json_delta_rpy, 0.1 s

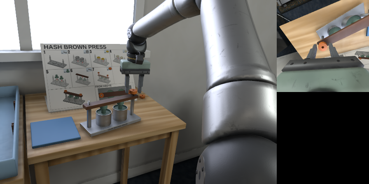R 634 -152 128, 0 0 -100, 23 97 0, 41. Base. Camera -62 213 421, 82 -46 -36, -46 -88 8

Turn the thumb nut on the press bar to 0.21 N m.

{"arm": {"position": {"x": 0.0, "y": -0.1, "z": -0.4}, "rotation": {"roll": 0.0, "pitch": 0.0, "yaw": 0.3}}}
